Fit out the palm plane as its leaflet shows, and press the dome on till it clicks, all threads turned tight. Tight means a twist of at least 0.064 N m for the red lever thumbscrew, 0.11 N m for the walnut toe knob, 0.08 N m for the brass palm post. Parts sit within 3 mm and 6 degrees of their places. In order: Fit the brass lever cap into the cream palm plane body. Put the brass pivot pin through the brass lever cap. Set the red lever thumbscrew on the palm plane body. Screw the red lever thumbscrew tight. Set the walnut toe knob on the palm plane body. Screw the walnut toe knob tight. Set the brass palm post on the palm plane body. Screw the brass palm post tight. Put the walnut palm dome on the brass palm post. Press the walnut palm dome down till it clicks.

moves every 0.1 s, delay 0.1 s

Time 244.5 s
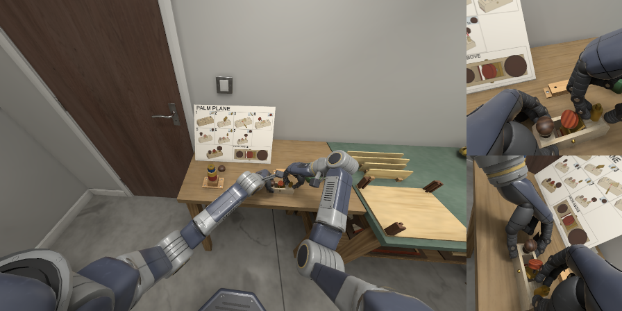C543 R564638355499600500431499573014t515532624i524561625m507562625r490540566l479539560e556620277 L544645358553585498496501400032t515477624i524431625m506430625r490457556l478458551e455623285 E506543

Rt500503500i500495500m500501500
R499499499500500500500t500503501i500495500
R499499499500503500500t500503500i500495500
R499499500500514500500t500505500i500494500
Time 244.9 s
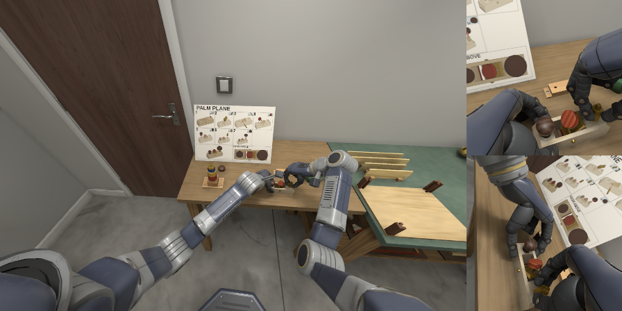C543 R564638355500600500432500573009t515534625i524555626m507563626r490540566l479539560e556620277 L544645358553585498496501400032t515477624i524431625m506430625r490457556l478458551e455623285 E506543

R498499500500526500500t500505498i499498499m499497499
R498500500500531500500t501513495i498495497m499493497r500500498l500501498
R498500501500532500500t502519493i498493496m499489496r500500497l501500497
R499499501500533500500l501501497
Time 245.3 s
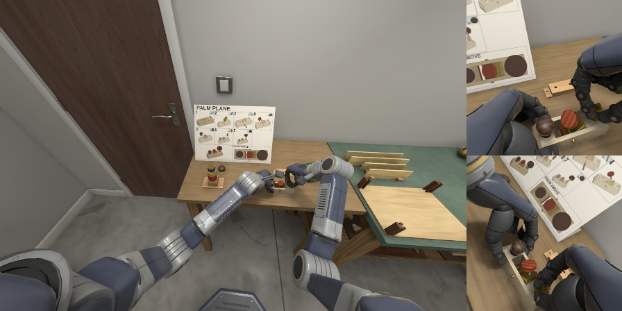C543 R563638356499600499469500595003t514538623i523550624m506563625r490540564l479539558e551625270 L544645358553585499496501400032t515477624i524431625m506430625r490457556l478458551e455623285 E506543

R499499501501533500500t503516494i499496498m500489496r500500497l501501497
R500499501500533500500t502515494i499496498r500500497
R500499501500533500500t502518493i499495498m499486494l500500498e487501497
R500499501500533500500t502516494i499496499m499487495r500500497l500500498
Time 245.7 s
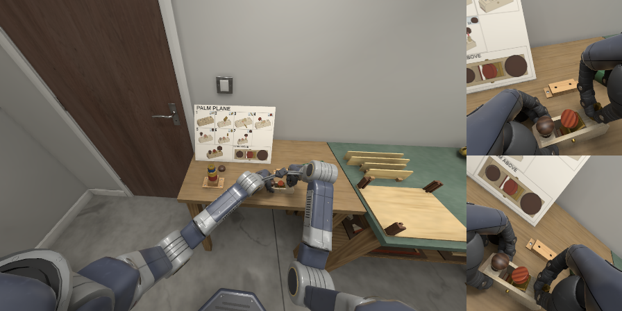C543 R563638356499600500519500598001t514539623i522547623m507563626r490540561l479540555e546626266 L544645359553585499496501400032t515477624i524431625m506430625r490457556l478458551e455623285 E506543

R500499501500531500500t504518493i499497499m498486494l500500498
R501499500500519499500t505521491i499496498m498485493r500501497l500501498
Rt505523490i499494497m498484492l500501498
hold
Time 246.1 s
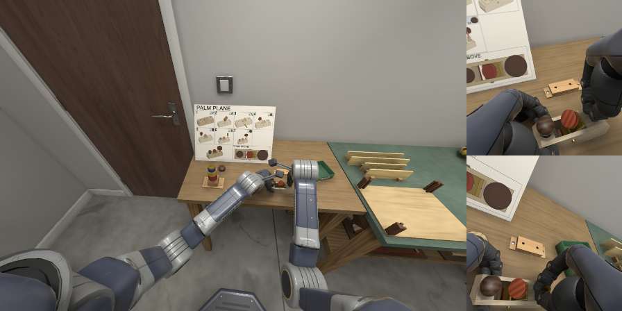C543 R563637357500600501547499588001t514539624i522547623m505562626r490541558l479541552e543626266 L544645358553585499496501400032t515477624i524431625m506430625r490457556l478458551e456623285 E506543

Rt504524489r499501499l500501499
Rt502518493i498496498m500488495
Rt501506498i499499499m500496498r500501500
R501500499t500499500i500501500m500501500r501499501l500499501
Rt500498500i501502500m500502500
R501500499499497500500t500497500i501503500m500503500
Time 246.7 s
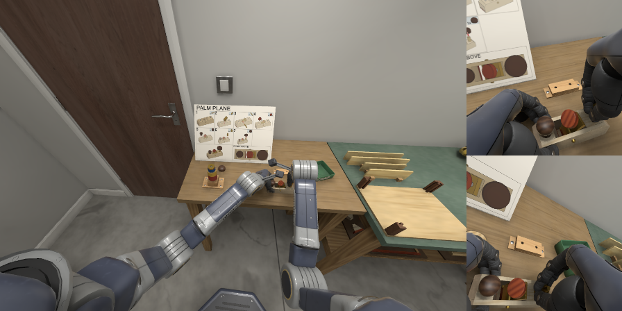C543 R563637357500600501547499588004t515537624i522548623m505564626r491541558l478541552e543626266 L544645358553585499496501400032t515477624i524431625m506430625r490457556l478458551e456623285 E506543

R501500499499482500500t500496500i501505500m500504500
R501500498500466500500t500493500i501515502m501504500r499500503l500500502
R501500498500460500500i501517503m501501500r499500504
R501499499500458500500i500517502m501498499r500499504l501499505
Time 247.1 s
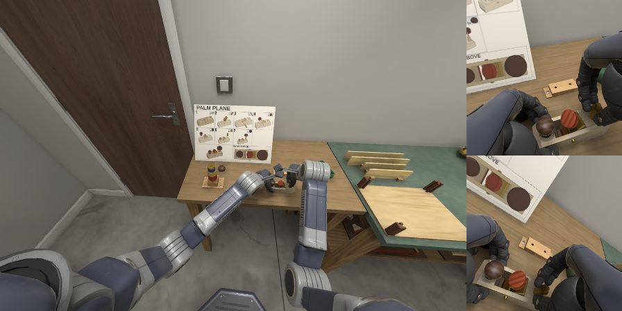C543 R563638357500600500507500600019t515531624i524561624m506568626r490540560l478541554e547626267 L544645358553585499496501400032t515477624i524431625m506430625r490457556l478458551e455623285 E506543

R500499499500458501500i500506501m501497500r500499503
R500499498500458501500i500499500r500499503l500500503
R500499498500459500500l500500502
R500499499501462500500r500500502
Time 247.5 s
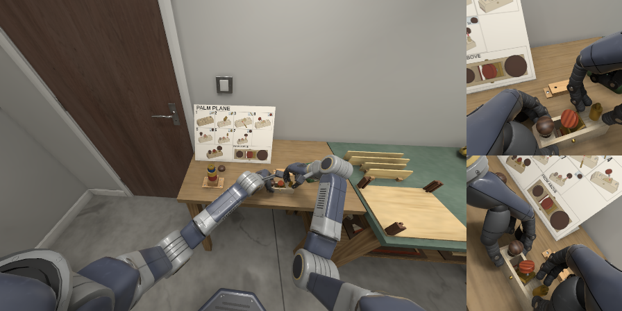C543 R564638356500600500447500585021t515529624i524566625m507565626r490539564l478540558e554622275 L544645358553585499496501400032t515477624i524431625m506430625r490457556l478458551e455623285 E506543

R500499499501476500500
R500499499500492500500r500501501l500499501
R499499499r500501501
hold
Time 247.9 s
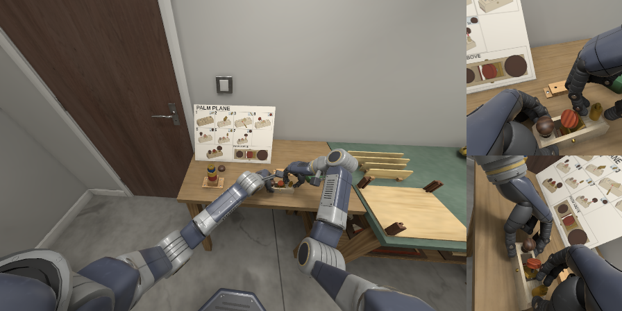C543 R564637356500600500430500571021t515529624i524565625m507565626r490540566l478539559e557620278 L544645358553585499496501400032t515477624i524431625m506430625r490457556l478458551e455623285 E506543

Rt500502501i500497501m500495500
Rt500503501i500496501
R499500498t500504500i500495500m500494500
Rt500506500i500493500m500494500
Rt500506500i500493500m500499500
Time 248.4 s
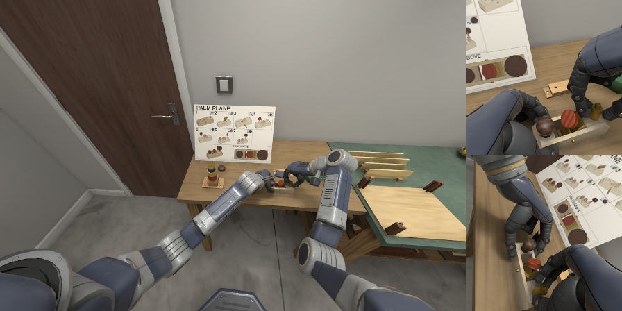C543 R564637356500600500430500571012t515533625i524560626m507560626r490540566l478539560e556620278 L544645358553585499496501400032t515477624i524431625m506430625r490457556l478458551e455623285 E506543

Rt500501500i500494500
R499500498500502500500t500502499i500494499m500497498
R499500499500514500500t501512496i499495497m499491496r500500499l501500499
R499499500500526500500t502522492i497491496m499486494r500500497l501500497
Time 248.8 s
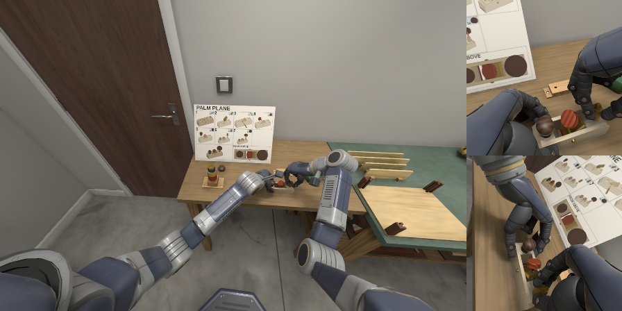C543 R564638356500600500437500577007t515534624i524553625m507560626r490540566l478539559e555621276 L544645358553585499496501400032t515477624i524431625m506430625r490457556l478458551e455623285 E506543

R499499500500531500500t504529488i497490495m499483493e484509484
R499499500500533500500t503521492i498494497m499487494r500500497l501500497
R499499501500533500500t504519493i499496498r500500497l501501497
R499499501500533500500m498485493
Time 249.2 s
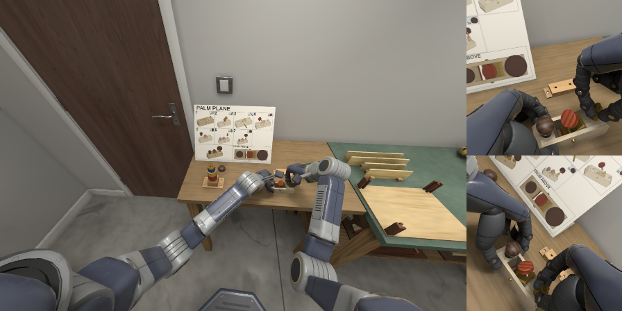C543 R564638356499600500481500598004t511536624i523549623m507561626r490540562l479539556e549625269 L544645358553585499496501400032t515477624i524430625m506430625r490457556l478458551e455623285 E506543

R500499501500533500500t508522491m499483492r500500497l500500498 Lt501467489i498517495
R500499501500533500500t509524490i499496498m499482491r500500497l500500498
R500499500500533500500t511527489m498480490l500500498
R500499500500531500500m496479490r500501498l500501498
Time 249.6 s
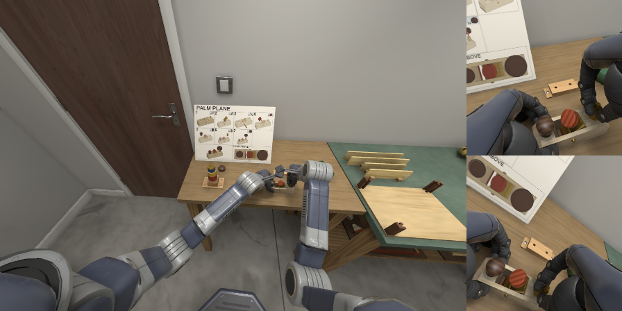C543 R563638357499600500530500595002t510537623i522547622m510562626r491540558l479540553e545626266 L544645358553585499496501400032t515477624i524430625m506430625r490457556l478458551e455623285 E506543

R501498500500519500500t512526489i500499500m495478489
R501498500500507500500r499501499l500501499
Rm502480490r499501499l500501499
Rm499481491
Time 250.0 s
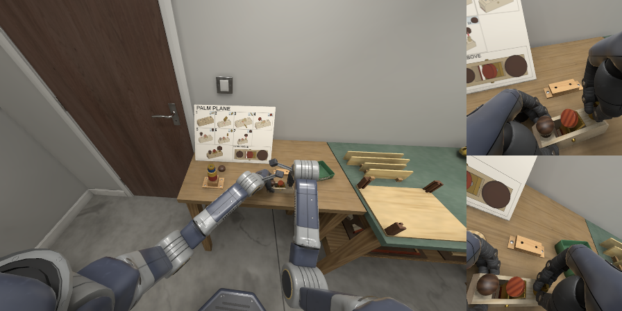C543 R564638357499600501546500589001t512539623i523548623m507561627r490541557l479541551e543626266 L544645359553585499497501400032t516477624i523430625m506430625r490457556l478458551e455623285 E506543

Rt508519492m498485493
Rt502506498i499499500m499494498
R501499499t500499500i500501500m501500500r500500501l500499500
R501499499500499500500t500498500i500502500m501502500
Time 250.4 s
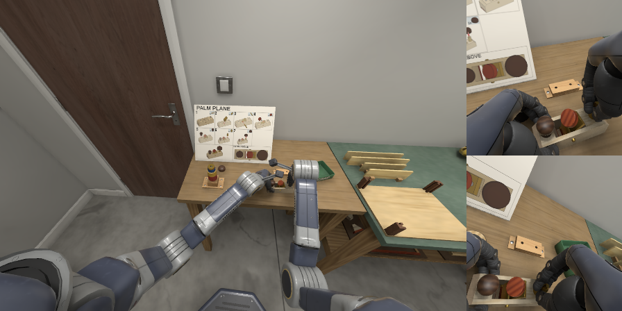C543 R563638357499600501546500589003t511537624i523548623m505563627r490541557l478541551e543626266 L544645358553585499497501400032t516477624i523430625m506430625r490457556l478458551e456623285 E506543

R501499499500496500500t500497500i501504500m501503499
R501499499499482500500t500496500i501505500m501503499
R502500499499467500500t502493500i502514501m501505498r500500502l501499502
R502500498500460500500t503494501i501517502m500502499l501499505
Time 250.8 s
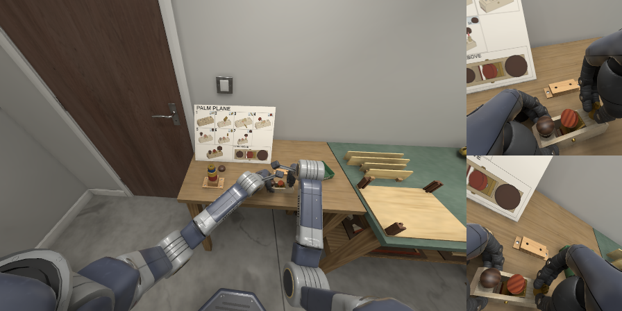C543 R564638357500600500521500598013t512533624i524554623m506567626r490541558l478540552e546626267 L544645358553585499497501400032t516477624i523430625m506430625r490457556l478458551e456623285 E506543

R501500498500458501500i501516502m500499499r500499506l501499504
R499499499500458501500i499506502r500500504
R499499499500458500500i499499501m500498500r500500504l500501503 Lt500467489
R500499499500458500500r500500502l500500503
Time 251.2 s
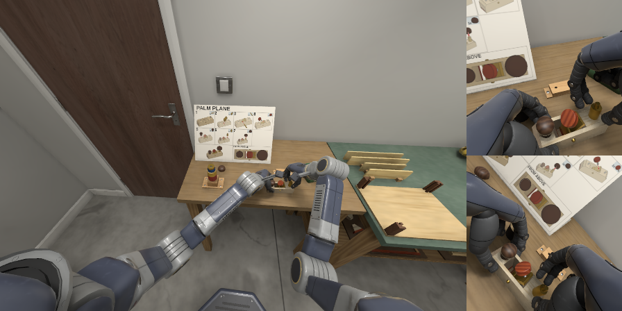C543 R564638357500600499459501591023t514529625i524567626m506566625r490541563l479539556e552623273 L544645359553585499497501400032t515477624i523430625m506430625r490457556l478458551e455623285 E506543

R500499499500462501500m500499500r500500502l500500503
R500499498500477501500i500499500r500500502
R500499498501492500500
R499499499
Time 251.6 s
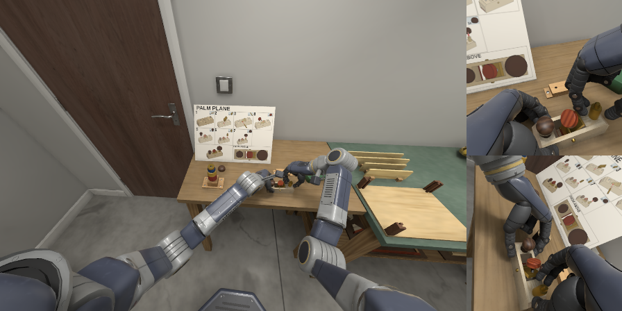C543 R564638356500600499428500570021t514529625i524565626m506565625r490541566l478539559e557619279 L543645358553585499497501400032t515477624i523430625m506430625r490457556l478458551e455623284 E506543

R499499499500500500500
Rt501505500i500495500m500496500
R499500500i500494500m500495500
R499500499501500500500t501505500i500494500m500495500
Rt500505500i500494500m500495500
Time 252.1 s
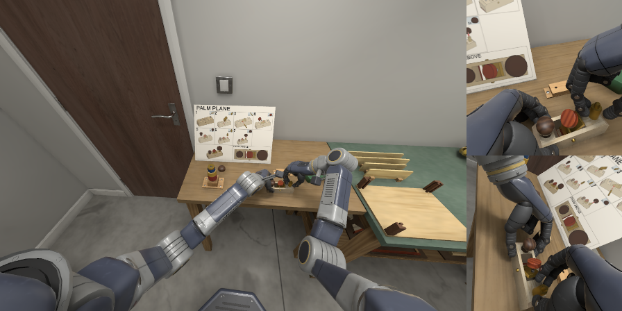C543 R564638357499600500428500570013t515533625i524560626m506561625r490541566l478539559e557619279 L544645358553585499497501400032t515477624i523430625m506430625r490457556l478458551e455623285 E506543

Rt500505500i500494500m500499500
Rt500500499i500493500
R499500499500502500500t500506498i499497499m500496498
R498500500500513500500t501517494i498493497m499490496r500500498l500500498
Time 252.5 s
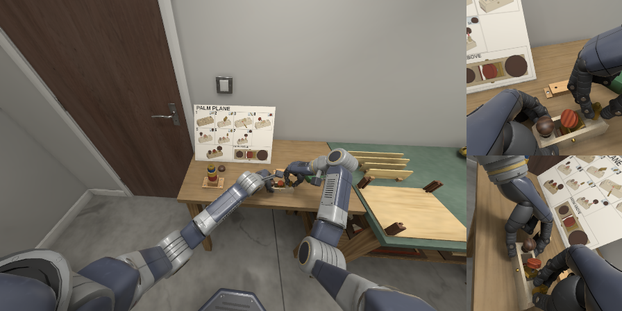C543 R564638356499600500429499570009t515534625i525554626m507561626r490541566l478539559e557619278 L544645358553585499497501400032t515477624i523430625m506430625r490457556l478458551e455623285 E506543

R498499500500526500500t502524491i497491495m499487494r500500497l501500497e485509487
R499499500500532500500t503524491i498492496
R499499500500533500500t505526490i498492496m499486494r500500497l501501497 Lt499467489m500515495
R499499501500533500500t507528488i498492496m499484493r500500497
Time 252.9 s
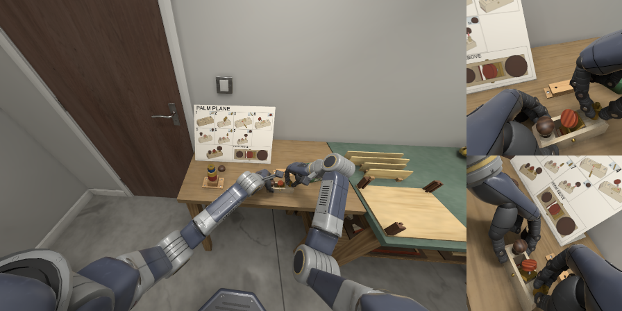C543 R564638357499600500460500592005t512536624i523551624m506560626r490541563l479539556e551624271 L544645359553585499497501400032t515477624i523430625m506430625r490457556l478458551e455623285 E506543

R500499501500533500500t507522492i499496499m499486494l500500498
R500499501500533500500t508525489i499496498m499484492r500500497l500500498
R500499501500533499500t509527488i498495498m499482491l500500498
R500499501500533499500t511530486i498495497m499480490r500501497l500501498
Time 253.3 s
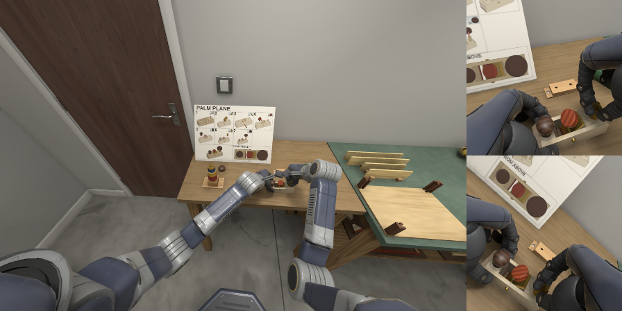C543 R564638357499600500509500600002t509538623i523548623m507561626r490541560l479540554e546626267 L544645359553585499497501400032t515477624i523430625m506430625r490457556l478458551e456623285 E506543

R501498501500531500500t513529486m498479489l500501498
R501498501500519500500i499497499m495478489r500501498
R501498500500507500500t517529487i500499500m493477488l500501499
hold
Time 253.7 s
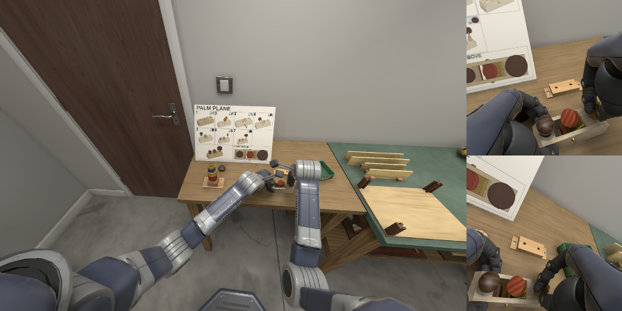C543 R563638357500600501543499590001t507539623i522547622m506562626r490542557l478541551e544626266 L544645359553585499497500400032t515477624i524430625m506430625r490457556l478458551e456623285 E506543

Rt518528486m499478488r499501499
Rt517529485i498497498m497478488
Rt518530484m495475486
hold
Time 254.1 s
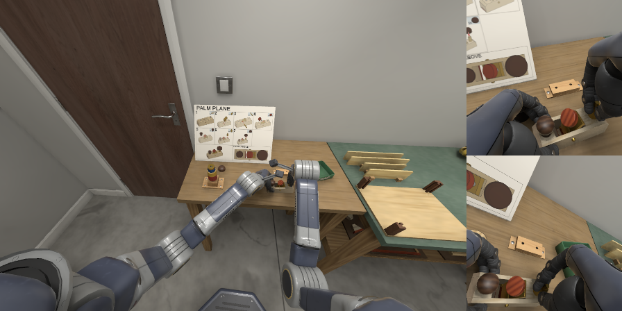C543 R563638357499600501544499590000t511540623i523548623m503561626r490542556l478542551e544626266 L544645359553585499497500400032t516476624i524430625m506430625r490457556l478458551e456623285 E506543

Rt512528486i498493497m504481490
Rt506525487m502481490 Lt498476493i499514497m499512496
Ri498491496m503478488 Lt499492498i500505499m500504499
Rt504525488i497488494m504481490 Lt500501500i500499500m500499500
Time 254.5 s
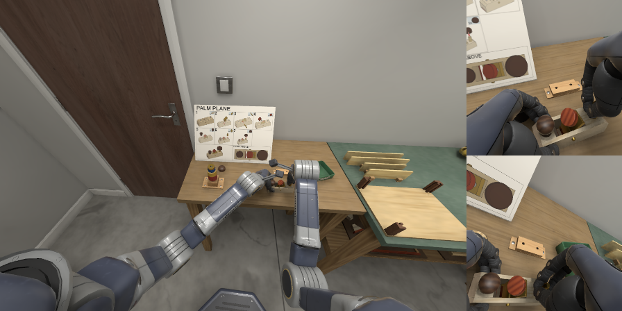C543 R564638357500600501544499590000t519542622i523551624m502560626r490542556l478542551e544626266 L544645359553585499497501400032t516477624i524429626m506430625r490457556l478458551e456623285 E506543

Rt500525487i496488494 Lt499502500i500498500m500498500
Rt498519491i497491496m501484492 Lt499503500i500497500m500497500
Rt499505498i498496498m499492497 Lt499503500i500496500m500496500
Rt500498500i499500499m499498499 L499499499t499510500i500491500m500490500r500500503l501502503
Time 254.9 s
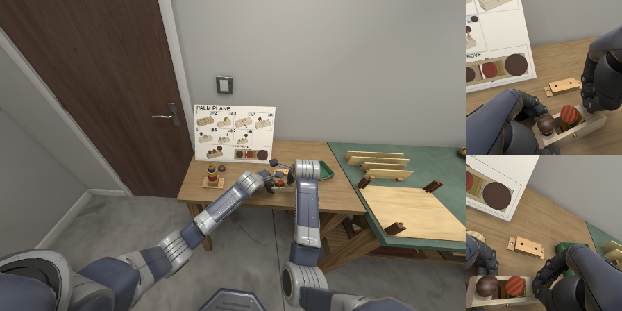C543 R564637357500600501544499590000t521544622i525551624m504562626r490542556l478542551e544626267 L543646358553585498497500400039t516480625i524426626m506427625r490457556l478458551e455623284 E506543

Rt500497500i500502500m499501500 L498496499t499508500m500493500r500501504l500501503
Rt500497500i500504501m499502500 L495491499i500496500r500502507l501502506
Rt501496500i500504500m499503499 L491484499t500501500m500499500r500501504l500501503
Rt498490501i501514501m501507499r500500503l500498504 L488477500r499500504
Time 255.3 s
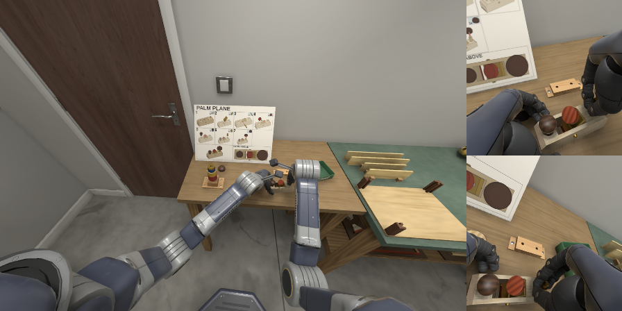C543 R564638357499600501544500590003t520540622i524553624m502564626r490542556l478542551e544626267 L542643358553585498496500400054t515488625i524419626m506419625r490459562l478460556e455623284 E506543

R500497499t496490502i501516501m503507499r500499504l500499503 L486466500r500500502l500500502
R499493499t495492502i500516501m504505499r500498507l501498506 L485457500r500500502
R497486500t497496501i499511501 L481451501r500500502
R493480502500499500500t498498500i497508500m503496498r500501503l500500503 L475450502l500500502
